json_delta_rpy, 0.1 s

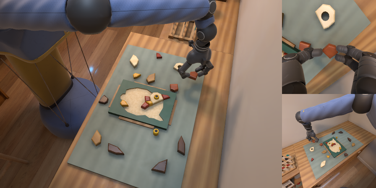R 890 130 71, 0 0 -100, 69 72 0, 36, tips 0 -29 159, 15 29 160, -15 29 160. Base. Camera 980 -578 893, -26 49 -83, 88 47 0

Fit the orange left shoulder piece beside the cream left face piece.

{"arm": {"position": {"x": -8.4, "y": -10.0, "z": -0.2}, "rotation": {"roll": -0.1, "pitch": 0.1, "yaw": 9.2}, "grip": 0.14}}
